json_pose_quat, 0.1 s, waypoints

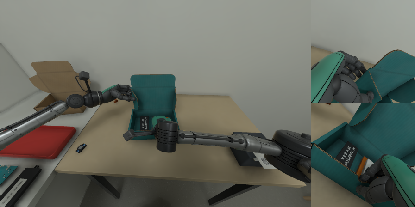R 452 -6 48, 14 1 -99, 99 6 14, 0, tips 15 39 124, 21 51 126, 3 51 125, -13 51 122, -28 53 109. L 577 104 172, 4 -94 -34, -100 -5 1, 41, tips 15 -18 124, 21 -74 126, 4 -74 125, -12 -74 122, -28 -90 109. Base. Head 0 29. Camera 172 0 452, 77 0 -63, 0 -100 0
{"right": {"position": [0.452, -0.006, 0.048], "rotation": [0.048, 0.683, 0.727, 0.052], "gripper": 0.000, "thumb": [0.015, 0.039, 0.124], "index": [0.021, 0.051, 0.126], "middle": [0.003, 0.051, 0.125], "ring": [-0.013, 0.051, 0.122], "little": [-0.028, 0.053, 0.109]}, "left": {"position": [0.577, 0.104, 0.172], "rotation": [0.398, 0.594, -0.564, 0.414], "gripper": 0.041, "thumb": [0.015, -0.018, 0.124], "index": [0.021, -0.074, 0.126], "middle": [0.004, -0.074, 0.125], "ring": [-0.012, -0.074, 0.122], "little": [-0.028, -0.090, 0.109]}, "base": [0.000, 0.000, 0.000], "head": [-0.001, 0.501]}

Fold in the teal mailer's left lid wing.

{"right": {"position": [0.452, -0.006, 0.047], "rotation": [0.047, 0.685, 0.725, 0.052], "thumb": [0.021, 0.076, 0.104], "index": [0.019, 0.029, 0.114], "middle": [0.005, 0.041, 0.119], "ring": [-0.012, 0.046, 0.119], "little": [-0.028, 0.052, 0.108]}, "left": {"position": [0.584, 0.094, 0.170], "rotation": [0.397, 0.595, -0.562, 0.414], "gripper": 0.037, "thumb": [0.015, -0.016, 0.124], "index": [0.021, -0.067, 0.126], "middle": [0.004, -0.068, 0.125], "ring": [-0.012, -0.068, 0.122], "little": [-0.028, -0.091, 0.109]}, "head": [-0.016, 0.501]}
